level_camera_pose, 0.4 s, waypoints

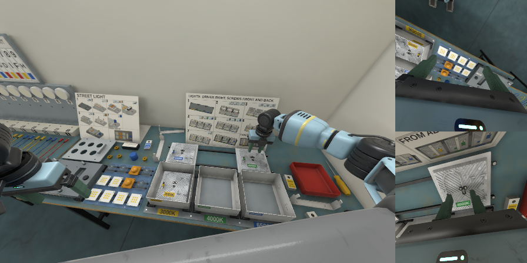R 304 544 457, -1 100 -1, 99 1 -11, 40. L -368 371 149, 0 100 1, -99 0 -13, 110. Base. Head -8 42. Camera 637, 0 67 74, 100 0 0
R576636364499600499599501489040 L408593287500600501401500487110 B500500500 E500500

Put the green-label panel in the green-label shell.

R577644365498600499599502489040 E499499
